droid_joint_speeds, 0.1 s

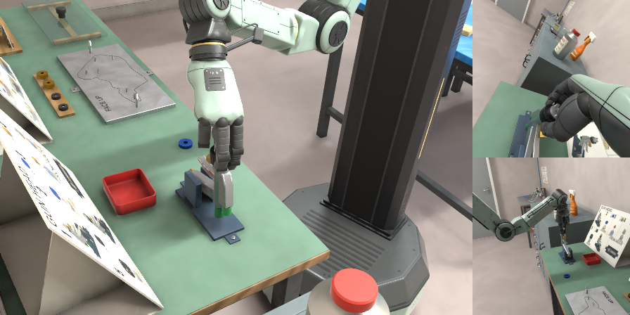R joints 10 30 87 31 -95 -52, 692 9 173, 0 -1 -100, 63 77 0, 36, tips 19 28 148, 31 82 150, 8 83 149, -13 51 67. Torso joints 684. Base. Camera 1302 503 747, -64 -48 -60, -63 77 5

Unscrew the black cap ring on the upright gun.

[0.03, 0.53, -0.97, 0.37, -0.56, -1.46, 0.82, 0.000, 0.000, 0.000, 0.000, 0.000, 0.000, 0.000, 0.000, 0.000, 0.000, 0.000, 0.000, 0.000, 0.000, 0.000, 0.00]
